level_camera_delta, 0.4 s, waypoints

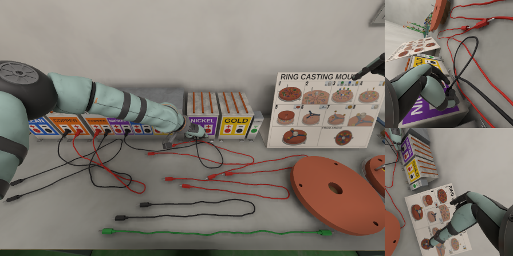R 409 166 287, 27 96 11, -36 0 93, 61, tips 13 -11 103, 13 89 104, 5 37 63. L 16 460 393, 0 91 41, -100 0 0, 8, tips 15 -25 90, 15 -54 92, 6 -37 61. Base. Head 0 34. Camera 509, 0 72 70, 100 0 0

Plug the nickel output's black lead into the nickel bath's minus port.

R499500500500500500499t500500500i500500500m500500501 L500501500500500500497t500498500i500503500m500500500
